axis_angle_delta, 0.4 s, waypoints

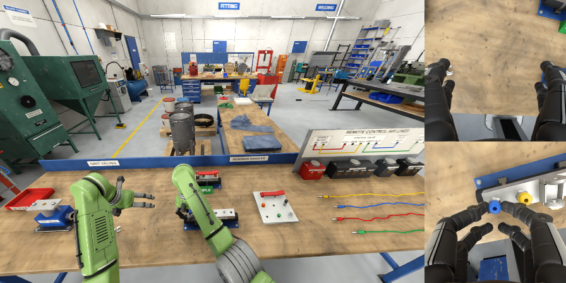R 498 80 98, 0 0 -100, -23 -97 0, 14, tips 18 -15 146, 18 15 146, -18 12 145, -18 -12 145. L 516 314 157, 38 -9 -92, 11 -98 15, 126, tips 18 74 147, 18 -74 147, -18 -74 147, -18 74 147. Base. Camera 123 -3 733, 84 -5 -54, -6 -100 0

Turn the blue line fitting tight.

right position: 0.1 0.2 -0.1; rotation: -0.01 0.02 -1.00 8.1; gripper: 0.0; thumb: 0.0 1.8 -0.8; index: 0.0 -2.5 -1.2; middle: 0.0 -2.0 -1.0; ring: 0.0 1.9 -0.9
left position: 0.0 0.0 0.0
base: 0.0 0.0 0.0
